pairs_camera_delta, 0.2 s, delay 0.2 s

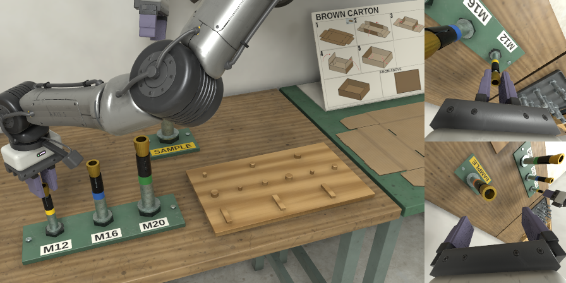R -146 -264 1089, -8 98 16, -11 15 -98, 94. L -330 85 862, 1 84 54, -62 43 -66, 18. Base. Camera 672, -1 -84 -55

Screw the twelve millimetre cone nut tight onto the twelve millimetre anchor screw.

R: position x=+0 y=+0 z=+0 | L: position x=+0 y=+0 z=+1 rotation rx=+0.4 ry=+40.4 rz=+26.3 grip=-8 | base forward=+0 left=+0 turn_left=+0.0
